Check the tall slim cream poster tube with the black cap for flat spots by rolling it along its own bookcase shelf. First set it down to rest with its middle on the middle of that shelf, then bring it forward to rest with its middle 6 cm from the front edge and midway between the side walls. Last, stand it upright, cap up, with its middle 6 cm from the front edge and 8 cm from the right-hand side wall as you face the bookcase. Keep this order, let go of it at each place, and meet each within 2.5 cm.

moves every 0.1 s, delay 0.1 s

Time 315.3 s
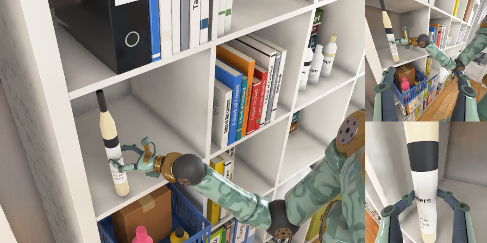C539 R464649413406511533533492594027t500481596i500519597e557679394 L496646337516507598599500484083t500550596i500451597e544670278

R514497511509495487500
R515499511509495485500
R515500510509495485500
R514501510509495485500e500494526
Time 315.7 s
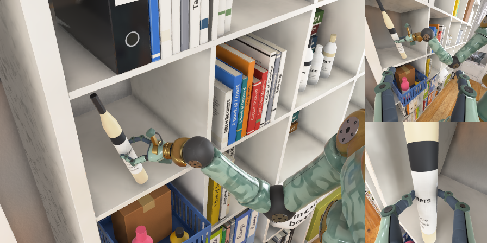C539 R470649417408527529522473594027t500481596i500519597e557678405 L496646338516507598599500484083t500550596i500451597e544670278

R513503510509495485500
R513504510509495485500
R513505510508496485500
R512506510508496484500
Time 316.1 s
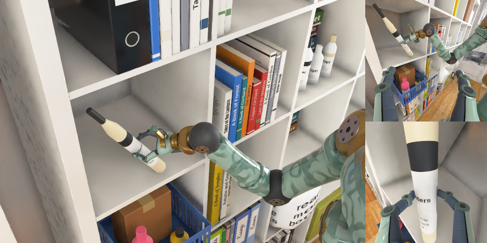C539 R475651422414544527507458590027t500481596i500519597e558675414 L496646338516507598599500484083t500550596i500451597e544670278

R511508511508496484500
R509509511508496484500
R508510512508497484500
R506511513507497484500
